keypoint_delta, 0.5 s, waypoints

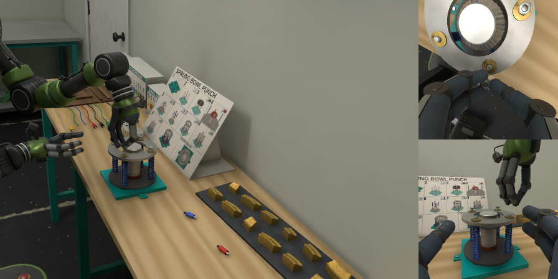R -351 624 1191, 95 -17 24, 23 -9 -97, 86, tips 0 -52 146, 12 51 146, -12 51 147. L -208 606 1160, -9 99 7, 79 11 -61, 1, tips 0 9 144, 12 -9 146, -12 -9 145. Base. Camera 783, 4 44 90, 100 -9 0

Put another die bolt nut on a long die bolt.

R500500500498500505500499497t500500500i500500500m500500499 L506524506496500503504500497t500494497i500506497m500507498 B500500500
